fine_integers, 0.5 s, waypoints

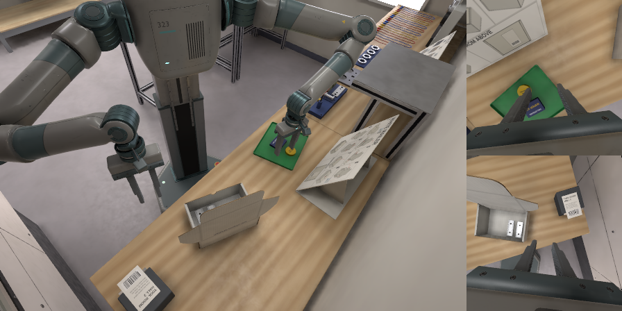R 516 -248 271, 17 0 -98, 1 -100 0, 40. L 406 322 97, 0 0 -100, 11 -99 0, 69. Base. Camera 943 -199 954, -54 28 -79, 40 91 4
51571,-24832,27071,-31288,-85,-2730,4033,40639,32160,9719,31335,1739,13,6853,0,0,0

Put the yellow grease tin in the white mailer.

51565,-24840,27077,-31289,-76,-2956,4033,37420,39554,7238,31300,2243,5,6872,-27,-18,-5
